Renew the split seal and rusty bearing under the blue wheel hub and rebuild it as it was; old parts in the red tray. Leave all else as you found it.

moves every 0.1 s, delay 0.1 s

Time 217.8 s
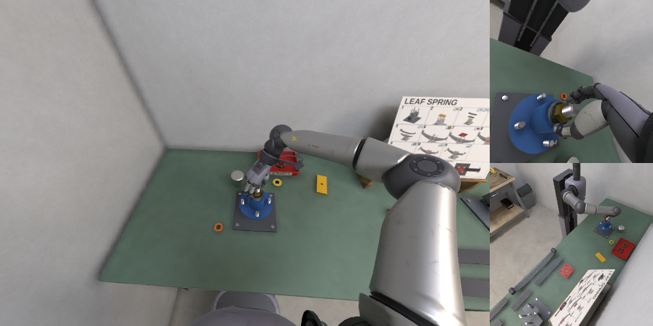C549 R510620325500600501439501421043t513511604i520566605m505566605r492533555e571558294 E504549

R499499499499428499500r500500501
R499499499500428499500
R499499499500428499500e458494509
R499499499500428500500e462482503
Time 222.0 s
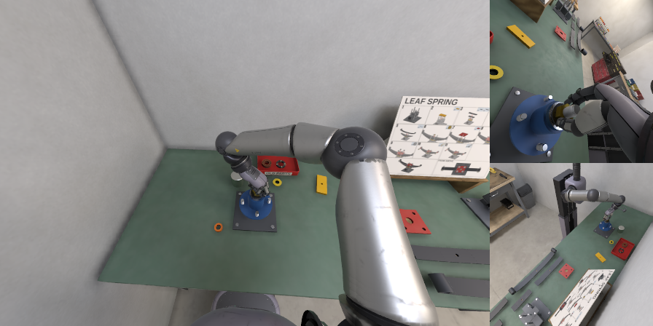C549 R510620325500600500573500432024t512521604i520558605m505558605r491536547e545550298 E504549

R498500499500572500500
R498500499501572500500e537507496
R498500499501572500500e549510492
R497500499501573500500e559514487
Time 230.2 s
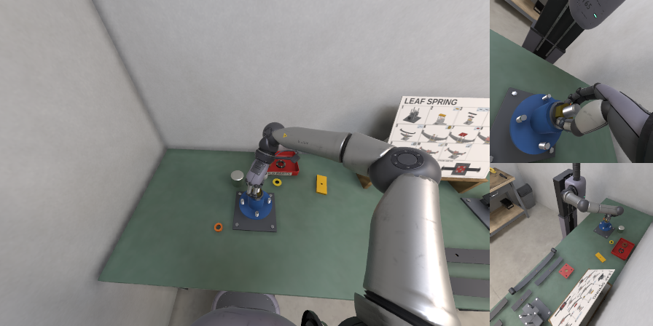C549 R510621325501600500425501434024t513521604i520558605m505559604r492536546e573556292 E504549

R498500499500575500500
R497500500500572501500
R497499501501561501500t507524492
R497499500500546501500
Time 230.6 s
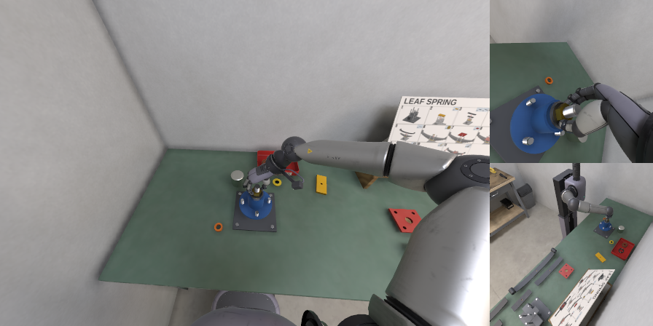C549 R510621326501600500400501509022t507522603i521556605m505556604r492536546e583546281 E504549

R498499498500527501500t512524491
hold
R498499499500505500500t517524491i497489496m500492497
hold
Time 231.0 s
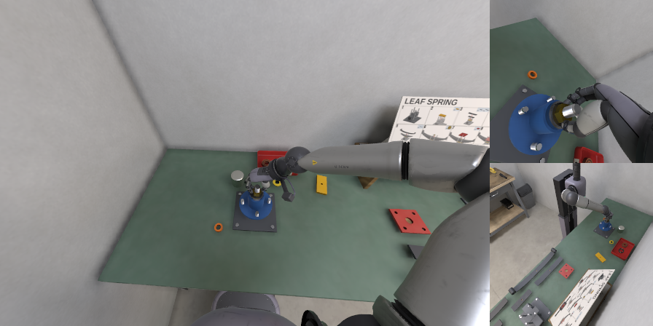C549 R510621325500600500405500532020t504523603i521556605m505556604r492536546e581540278 E504549

Rt518524491
hold
Rt510512497i498494498m500496498
Rt499500500i500499500m500499500
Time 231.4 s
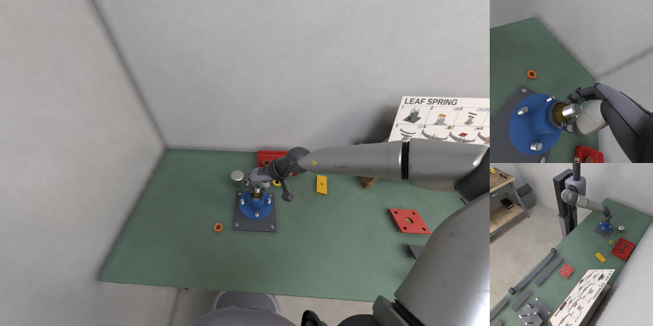C549 R510621325500600500406500533021t505523603i521557605m505556604r492536546e581539278 E504549

Rt500499500i500501500m500501500
Rt500498500i500503500m500503500
Rt501497500i500504500m500504500
Rt504491500i500508500m500509500r500499502
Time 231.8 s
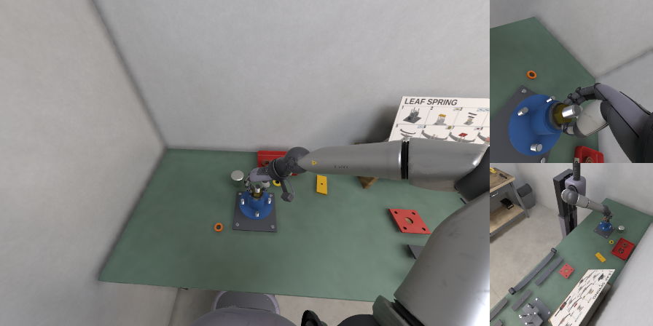C549 R510621325500600500406500533027t503520603i522559605m505559604r492536546e581539278 E504549

Rt508490501i499507500m500507501r500499504
Rt508492501m500506501r500499504
Rt506497501i499503500r500499505
Rt503500501r500499505
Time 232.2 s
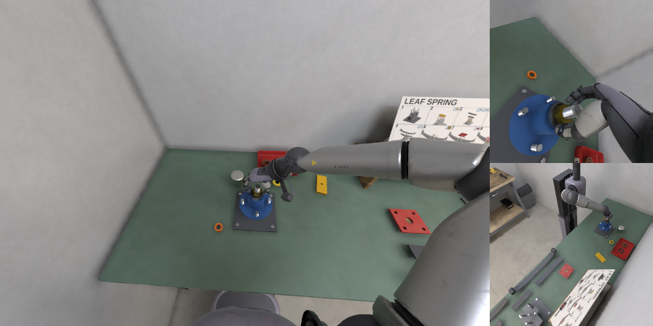C549 R510621325500600500406500533043t511510604i521566605m505567605r492535551e581539278 E504549

hold
Rr500500503
hold
hold
R499491499500499500500
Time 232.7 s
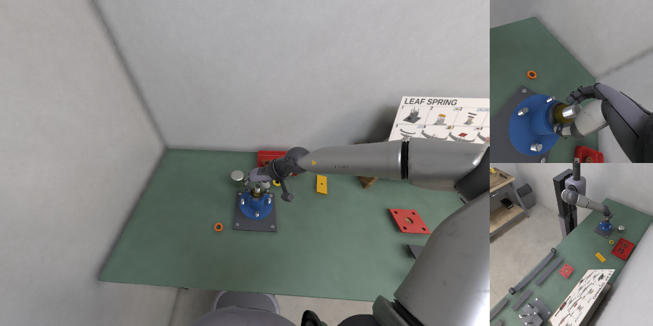C549 R510621325500600500406500533043t512511605i520567605m505567605r492534555e581539278 E504549

R499482499500498500500
R499472499501496500500
R499467499500495500500
R499463500500495500500
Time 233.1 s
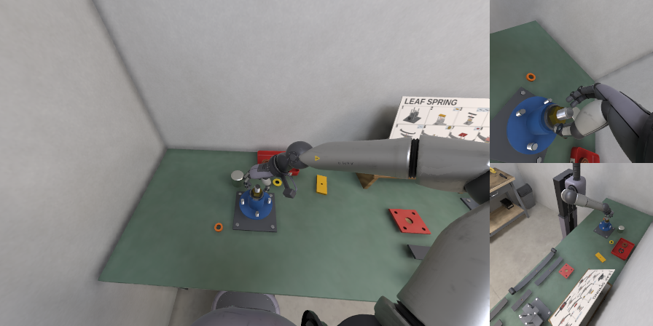C549 R510615325500600500405500530043t512511605i520567605m505567605r492534556e582538277 E504549

R501463502500495500500t501496500i499504501m500505501
R512470516500493500500t501495500i499506501m500506501
R525479532500491500500m500505500
R540490550500490500500i500502500e506532518
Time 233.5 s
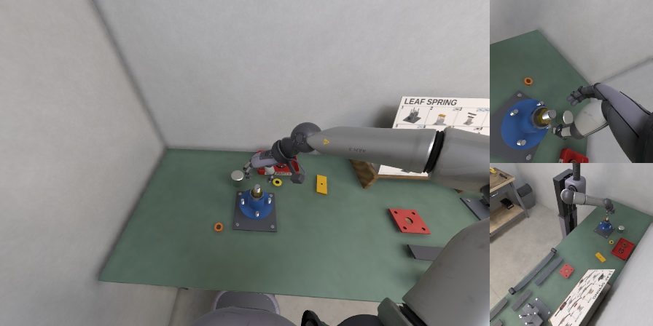C549 R513604328500600500403500524051t513508605i520571606m505571606r492534556e584537274 E504549

R548500560500489500500t500499500e500537525
R551514563500489500500e493544531
R548529559500490500500e485545534
R539548547500492500500e483549532
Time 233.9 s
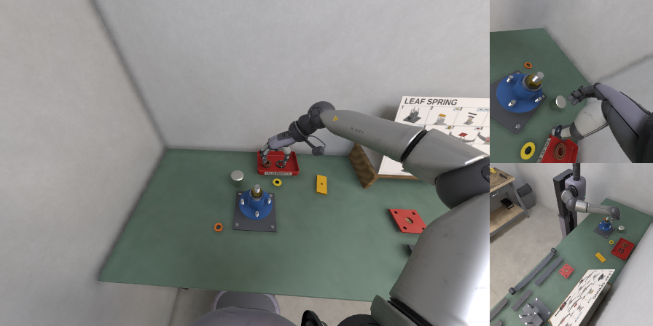C549 R530606350500600500400500510054t513506605i520572606m505573605r492534556e583552284 E504549

R528564534501494499500e485553526
R516577519501497499500e488551519
R507580509
R502568502
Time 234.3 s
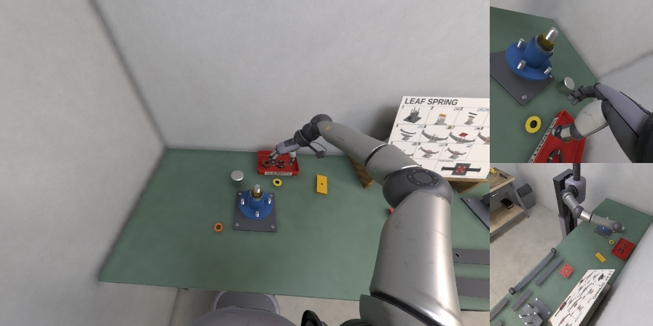C549 R537629359500600500400500504054t513506605i520572606m505573605r492534556e578569291 E504549

R499551499
R499529499
R499514499
hold
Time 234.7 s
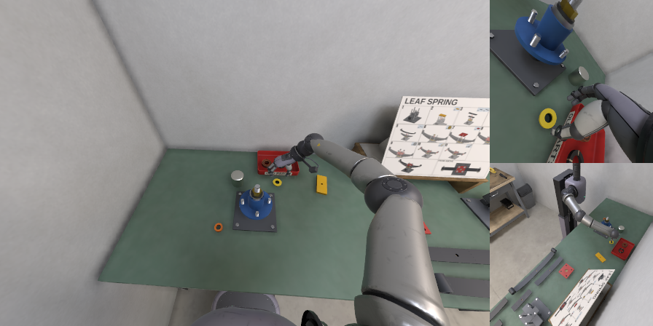C549 R538643359500600500400500505054t513506605i520572606m505573605r492534556e576576292 E504549

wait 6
R499498499
hold
hold
hold
R498507499
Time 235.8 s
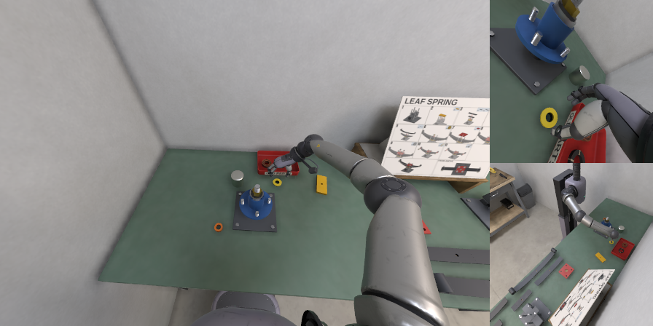C549 R538643359500600500400500505054t513506605i520572606m505573605r492534556e576576292 E504549

R498516500
R498526499
R499529500
R499527499
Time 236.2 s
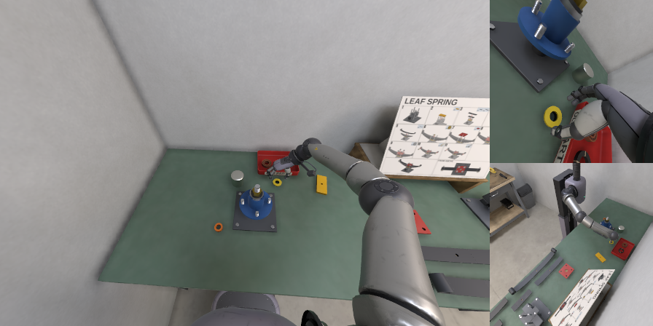C549 R538649359500600500400500505054t513506605i520572606m505573605r492534556e575579293 E504549

R499522499t500504500i500497500m500496500e494518501
R499514499t500511500i500490500m500488500
Rt500507500i500493500m500492500
R499502499500500500500i500498499m500498499r500500499
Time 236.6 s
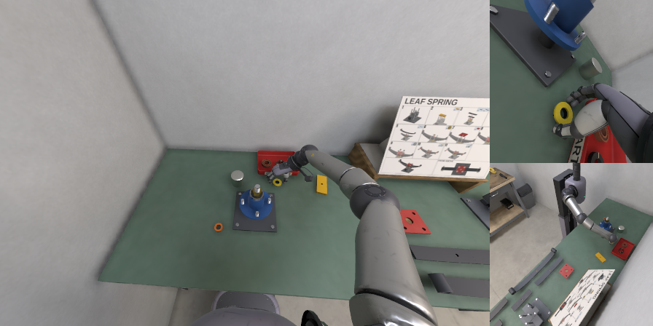C549 R538656359500600500400500505039t513513605i520565606m505564605r492534556e573585293 E504549

Rt500501500i500496500m500497500r500499500
Rt500503500i500496500
Rt500502499i500499500m500499500r500500501
Rt500510498i500496499m500496499r500501499
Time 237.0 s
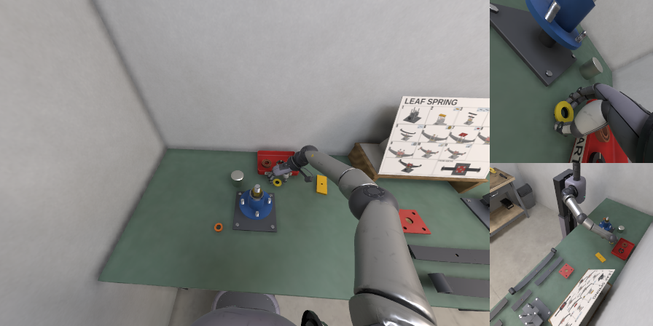C549 R537656359500600500400500505036t513514605i520563606m505563605r492533556e573585293 E504549

Rt501513498i500495499m500495499r500500497
Rm500494498
Ri499493499m500494498r500500498
Rt501512498i499492499m500493498r500500498
